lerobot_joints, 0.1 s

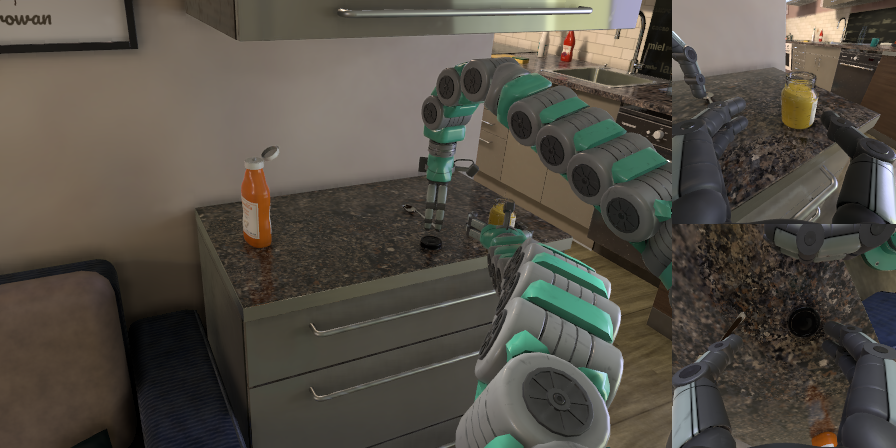R joints 53 21 -15 2 14 35 -141, 696 -558 65, 1 0 -100, -49 87 -1, 91, tips 0 -56 146, 12 51 147, -12 52 147. L joints -24 23 -26 12 33 -8 76, 571 -619 61, 53 -84 -13, -85 -52 -5, 83, tips 0 51 145, 12 -50 147, -12 -49 147. Camera 143 466 589, 57 -69 -44, -76 -64 2
{"right_j1.pos": 52.6, "right_j2.pos": 20.8, "right_j3.pos": -15.1, "right_j4.pos": 2.3, "right_j5.pos": 14.2, "right_j6.pos": 34.8, "right_j7.pos": -140.7, "right_grip.pos": 72, "right_thumb_x.pos": 0.0, "right_thumb_y.pos": -56.1, "right_thumb_z.pos": 145.7, "right_index_x.pos": 11.5, "right_index_y.pos": 51.4, "right_index_z.pos": 146.8, "right_middle_x.pos": -11.5, "right_middle_y.pos": 51.7, "right_middle_z.pos": 147.0, "left_j1.pos": -24.4, "left_j2.pos": 22.5, "left_j3.pos": -25.9, "left_j4.pos": 11.8, "left_j5.pos": 32.7, "left_j6.pos": -8.1, "left_j7.pos": 76.5, "left_grip.pos": 66, "left_thumb_x.pos": 0.0, "left_thumb_y.pos": 50.7, "left_thumb_z.pos": 145.3, "left_index_x.pos": 11.5, "left_index_y.pos": -49.8, "left_index_z.pos": 146.6, "left_middle_x.pos": -11.5, "left_middle_y.pos": -49.5, "left_middle_z.pos": 146.7}

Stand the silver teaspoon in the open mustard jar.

{"right_j1.pos": 48.3, "right_j2.pos": 21.4, "right_j3.pos": -12.3, "right_j4.pos": 1.8, "right_j5.pos": 10.5, "right_j6.pos": 35.0, "right_j7.pos": -135.6, "right_grip.pos": 59, "right_thumb_x.pos": 0.0, "right_thumb_y.pos": -49.1, "right_thumb_z.pos": 145.7, "right_index_x.pos": 11.5, "right_index_y.pos": 39.4, "right_index_z.pos": 140.8, "right_middle_x.pos": -11.5, "right_middle_y.pos": 40.7, "right_middle_z.pos": 142.0, "left_j1.pos": -22.6, "left_j2.pos": 21.4, "left_j3.pos": -27.5, "left_j4.pos": 12.9, "left_j5.pos": 33.1, "left_j6.pos": -8.8, "left_j7.pos": 78.6, "left_grip.pos": 66, "left_thumb_x.pos": 0.0, "left_thumb_y.pos": 51.3, "left_thumb_z.pos": 145.2, "left_index_x.pos": 11.5, "left_index_y.pos": -50.1, "left_index_z.pos": 146.6, "left_middle_x.pos": -11.5, "left_middle_y.pos": -49.8, "left_middle_z.pos": 146.7}
